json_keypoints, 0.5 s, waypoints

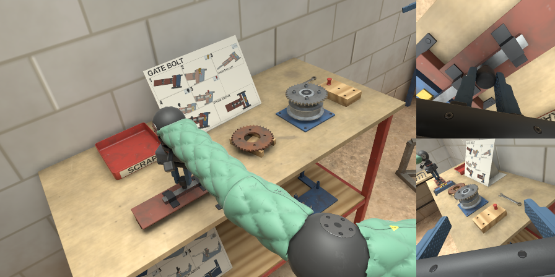R 565 -549 292, 74 62 -27, 62 -78 -8, 110. L 953 409 80, 0 0 -100, 96 30 0, 27. Base. Camera 423 875 767, 52 -59 -62, -81 -58 -12
{"right": {"points": [476.4, -623.5, 324.1, 524.3, -498.7, 296.8, 605.6, -599.7, 286.9]}, "left": {"points": [953.0, 408.9, 199.9, 975.0, 416.3, 79.9, 930.2, 402.4, 80.0]}, "base": [0.0, 0.0, 0.000]}

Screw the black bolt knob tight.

{"right": {"points": [476.4, -623.0, 324.6, 524.3, -498.2, 297.1, 605.6, -599.2, 287.5]}, "left": {"points": [953.4, 410.3, 199.8, 960.0, 403.4, 79.7, 945.7, 417.4, 79.8]}}
